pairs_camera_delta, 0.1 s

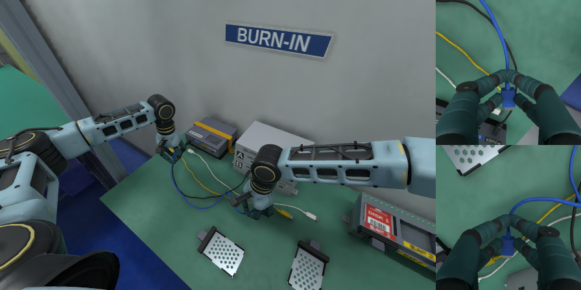R 111 203 526, -2 73 68, -47 -61 64, 0, tips 19 -3 131, 19 6 132, -19 14 131, -19 -15 130. L -175 49 661, -1 74 67, -99 -8 8, 0, tips 19 2 131, 19 -6 132, -19 -14 131, -19 14 130. Base. Camera 576, 0 -72 -70

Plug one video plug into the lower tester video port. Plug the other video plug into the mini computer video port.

R: position x=+3 y=-20 z=+30 rotation rx=+0.4 ry=-11.8 rz=-11.5 grip=+1 thumb thumb_x=+0 thumb_y=+36 thumb_z=-31 index index_x=+0 index_y=-48 index_z=-54 middle middle_x=+0 middle_y=-49 middle_z=-47 ring ring_x=+0 ring_y=+48 ring_z=-45 | L: position x=+20 y=-10 z=+26 rotation rx=+0.4 ry=+12.2 rz=+11.1 thumb thumb_x=+0 thumb_y=-38 thumb_z=-33 index index_x=+0 index_y=+48 index_z=-52 middle middle_x=+0 middle_y=+48 middle_z=-45 ring ring_x=+0 ring_y=-47 ring_z=-44 | base forward=+0 left=+0 turn_left=+0.0
